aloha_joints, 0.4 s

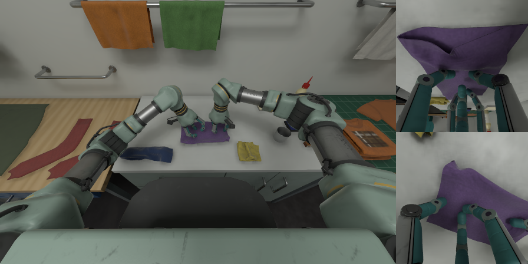R joints 78 23 -89 85 -133 104 120, 539 -99 435, 0 0 -100, -1 100 0, 24, tips 0 -41 146, 8 5 147, -9 5 147. L joints 56 18 -55 88 103 -106 -60, 527 3 442, 0 -43 -90, 86 46 -23, 30, tips 0 23 147, 20 -12 147, -20 -12 147. Torso joints 347. Base. Head 0 52. Camera 102 0 974, 62 0 -79, 0 -100 0
[0.977, 0.317, -0.954, 1.536, 1.804, -1.848, -1.042, 0.21, 0.000, 0.023, 0.147, 0.020, -0.012, 0.147, -0.020, -0.012, 0.147, 1.363, 0.401, -1.545, 1.491, -2.327, 1.809, 2.089, 0.17, 0.000, -0.041, 0.146, 0.008, 0.005, 0.147, -0.009, 0.005, 0.147, 0.347, 0.000, 0.000, 0.000, -0.002, 0.902]

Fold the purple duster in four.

[0.976, 0.325, -0.952, 1.539, 1.809, -1.850, -1.045, 0.22, 0.000, 0.023, 0.147, 0.020, -0.012, 0.147, -0.020, -0.012, 0.147, 1.358, 0.401, -1.545, 1.488, -2.327, 1.805, 2.088, 0.17, 0.000, -0.041, 0.146, 0.009, 0.005, 0.147, -0.009, 0.005, 0.146, 0.347, 0.000, 0.000, 0.000, -0.003, 0.902]
